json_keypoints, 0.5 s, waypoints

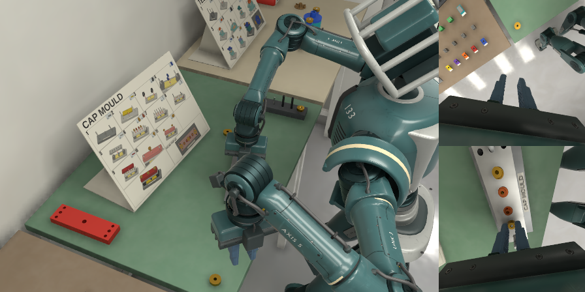R 365 72 87, 0 0 -100, -97 -25 0, 14. L 220 479 301, 0 0 -100, -72 -70 0, 24. Base. Camera 61 967 1046, 29 -68 -68, -92 -40 1
{"right": {"points": [365.5, 71.9, 206.9, 381.8, 75.8, 86.8, 349.1, 67.4, 86.9]}, "left": {"points": [219.7, 479.7, 421.2, 204.1, 463.9, 301.2, 235.8, 494.7, 301.2]}, "base": [0.0, 0.0, 0.000]}

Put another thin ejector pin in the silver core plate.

{"right": {"points": [385.4, -0.8, 237.4, 405.7, 4.1, 117.4, 365.2, -6.2, 117.4]}, "base": [-0.2, -0.1, 0.000]}
